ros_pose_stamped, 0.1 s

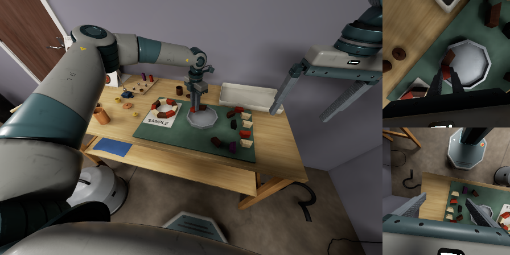R 467 -235 266, 0 0 -100, 0 100 0, 128. L 688 110 49, -1 0 -100, -65 -76 1, 23. Camera 133 15 519, 64 14 -75, 21 -98 0
right_pose: {position: {x: 0.4674, y: -0.2348, z: 0.2657}, orientation: {x: -0.001, y: -1.000, z: -0.002, w: 0.001}}
right_gripper: {position: 0.1280}
left_pose: {position: {x: 0.6885, y: 0.1104, z: 0.0491}, orientation: {x: 0.939, y: -0.344, z: -0.004, w: 0.002}}
left_gripper: {position: 0.0227}

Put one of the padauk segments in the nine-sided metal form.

right_pose: {position: {x: 0.4671, y: -0.2347, z: 0.2659}, orientation: {x: -0.001, y: -1.000, z: -0.001, w: 0.000}}
left_pose: {position: {x: 0.6901, y: 0.1109, z: 0.0453}, orientation: {x: 0.939, y: -0.344, z: -0.002, w: 0.003}}
left_gripper: {position: 0.0000}
